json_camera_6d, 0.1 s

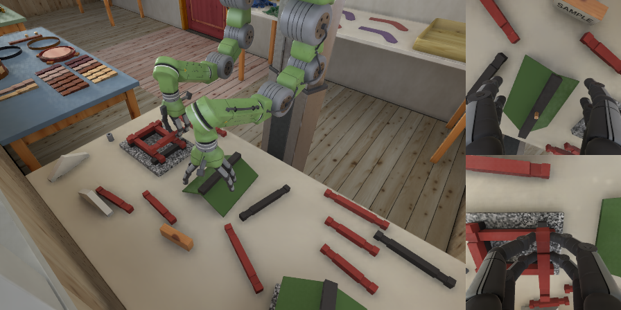R -218 -96 1029, -1 72 70, 77 44 -45, 16, tips 19 -16 146, 18 16 146, -18 16 146, -18 -16 146. L -73 80 824, -1 71 70, -98 -13 12, 126, tips 18 74 147, 18 -74 147, -18 -74 147, -18 74 147. Base. Camera 756, 0 -72 -70
{"right": {"position": [-0.218, -0.096, 1.029], "rotation": [0.633, -0.538, 0.557, 0.774, 0.445, -0.450], "gripper": 0.016, "thumb": [0.019, -0.016, 0.146], "index": [0.018, 0.016, 0.146], "middle": [-0.018, 0.016, 0.146], "ring": [-0.018, -0.016, 0.146]}, "left": {"position": [-0.073, 0.080, 0.824], "rotation": [-0.178, 0.691, -0.701, -0.984, -0.129, 0.123], "gripper": 0.126, "thumb": [0.018, 0.074, 0.147], "index": [0.018, -0.074, 0.147], "middle": [-0.018, -0.074, 0.147], "ring": [-0.018, 0.074, 0.147]}, "base": [0.000, 0.000, 0.000]}

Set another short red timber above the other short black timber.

{"right": {"position": [-0.221, -0.086, 1.039], "rotation": [0.645, -0.532, 0.549, 0.764, 0.454, -0.459], "gripper": 0.002, "thumb": [0.019, -0.005, 0.141], "index": [0.017, 0.000, 0.139], "middle": [-0.019, -0.001, 0.139], "ring": [-0.019, 0.002, 0.138]}, "left": {"position": [-0.073, 0.080, 0.824], "rotation": [-0.179, 0.690, -0.701, -0.984, -0.130, 0.123], "gripper": 0.126, "thumb": [0.018, 0.074, 0.147], "index": [0.018, -0.074, 0.147], "middle": [-0.018, -0.074, 0.147], "ring": [-0.018, 0.074, 0.147]}, "base": [0.000, 0.000, 0.000]}
